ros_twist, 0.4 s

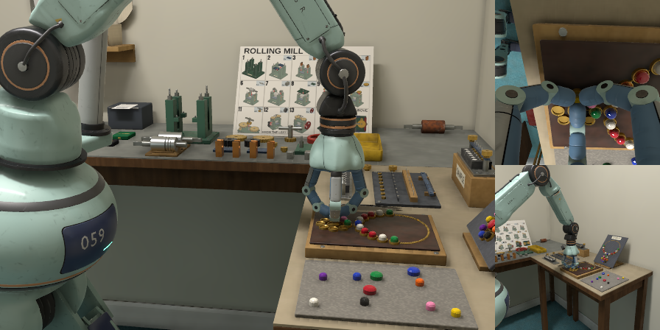R 443 151 22, 0 0 -100, 96 -26 0, 6, tips 0 -11 132, 10 5 133, -9 5 133. Camera 682 -789 367, -38 89 -25, 92 39 -1

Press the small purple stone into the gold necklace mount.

twist: {linear: {x: 0.003, y: -0.011, z: 0.034}, angular: {x: 0.00, y: 0.00, z: 0.01}}
gripper: {position: 0.019}
thumb: {thumb_x: 0.000, thumb_y: -0.014, thumb_z: 0.001}
index: {index_x: 0.012, index_y: 0.008, index_z: 0.000}
middle: {middle_x: -0.014, middle_y: 0.009, middle_z: 0.000}
